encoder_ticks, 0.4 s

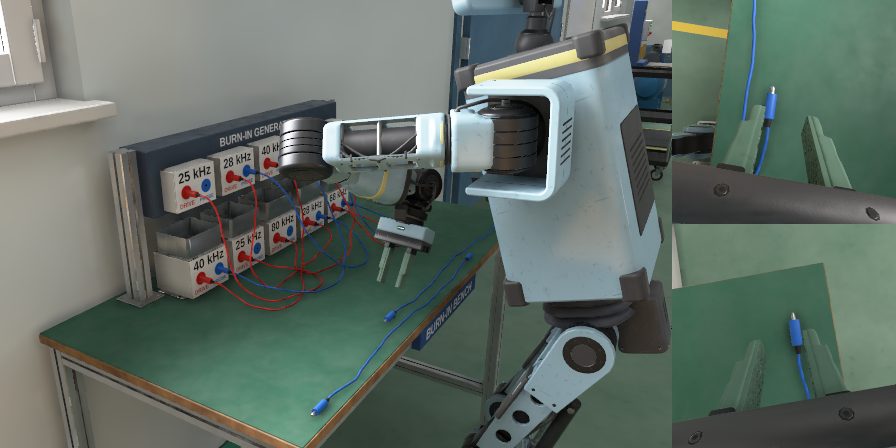R joints 108 88 -126 137 -132 91 -36, 250 -474 75, -3 -47 -88, -100 -4 6, 34. L joints 104 23 -120 134 -105 98 20, 261 193 79, 5 49 -87, 100 -9 1, 34. Torso joints 471. Base. Camera -229 1217 624, 49 -80 -35, -85 -52 0
3282,3052,612,3602,546,3084,1636,34,3233,2311,681,3573,848,3165,2278,34,471,0,0,2048

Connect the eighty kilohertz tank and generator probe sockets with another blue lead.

3234,3038,579,3587,473,3045,1717,34,3192,2314,648,3543,821,3141,2309,34,473,0,0,2048
